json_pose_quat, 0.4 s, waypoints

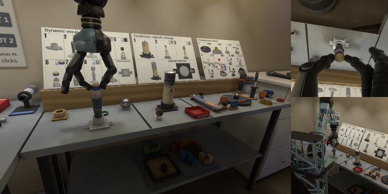R 697 183 165, 0 1 -100, 24 97 1, 25, tips 0 -26 175, 30 94 176, 0 23 177, -30 96 176. Camera 208 376 293, 71 -62 -33, -65 -76 3
{"arm": {"position": [0.697, 0.183, 0.165], "rotation": [0.001, 0.122, 0.992, 0.007], "gripper": 0.025, "thumb": [0.000, -0.026, 0.175], "index": [0.030, 0.094, 0.176], "middle": [0.000, 0.023, 0.177], "ring": [-0.030, 0.096, 0.176]}}

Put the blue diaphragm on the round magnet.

{"arm": {"position": [0.696, 0.183, 0.164], "rotation": [0.000, 0.122, 0.992, 0.006], "gripper": 0.029, "thumb": [0.000, -0.028, 0.175], "index": [0.030, 0.095, 0.176], "middle": [0.000, 0.025, 0.177]}}
